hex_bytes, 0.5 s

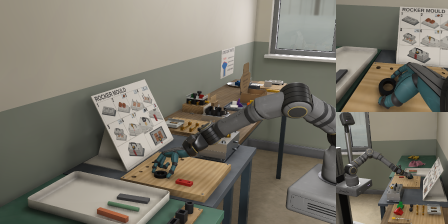R -11 545 1295, -43 75 -50, -75 0 66, 35, tips 12 7 104, 13 72 106, 5 37 62. Base. Camera 557, 1 25 97, 100 -2 0

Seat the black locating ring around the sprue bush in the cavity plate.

800800800800800800DD580E8A37EF81273D7EE8008007E5800800800
